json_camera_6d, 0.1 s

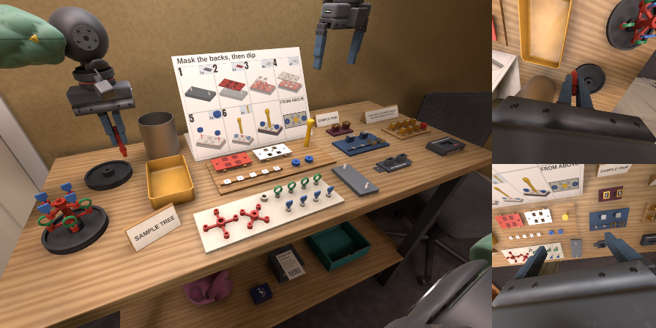R 228 -263 579, 0 81 58, 88 -28 39, 110. L -296 -60 527, 1 81 58, -91 24 -33, 9. Camera 391, 0 -81 -58
{"right": {"position": [0.228, -0.263, 0.579], "rotation": [-0.481, -0.511, 0.712, 0.877, -0.279, 0.392], "gripper": 0.110}, "left": {"position": [-0.296, -0.060, 0.527], "rotation": [0.405, 0.530, -0.745, -0.914, 0.240, -0.327], "gripper": 0.009}}

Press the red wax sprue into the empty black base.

{"right": {"position": [0.228, -0.263, 0.579], "rotation": [-0.481, -0.512, 0.712, 0.877, -0.280, 0.391], "gripper": 0.110}, "left": {"position": [-0.343, -0.058, 0.541], "rotation": [0.406, 0.532, -0.743, -0.914, 0.237, -0.330], "gripper": 0.000}}
